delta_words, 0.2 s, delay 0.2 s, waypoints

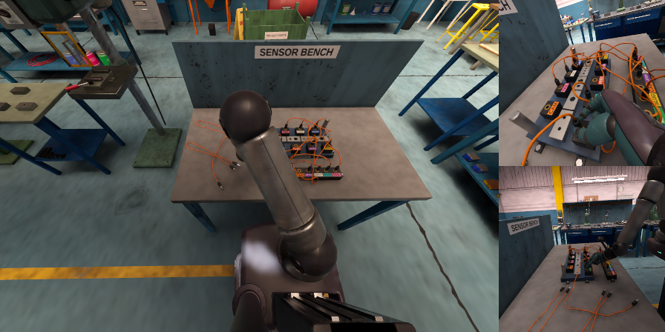R 86 670 573, -6 66 75, 100 7 1, 3, tips 14 33 125, 17 57 126, 6 45 63, -10 42 56, -22 42 51. Base. Head 0 57. Camera 763, 0 84 54, 100 0 0

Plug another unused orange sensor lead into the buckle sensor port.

R down 5 tipright 1 close 3t503522493i503480492m500500500r500501500l500500499 B500500500
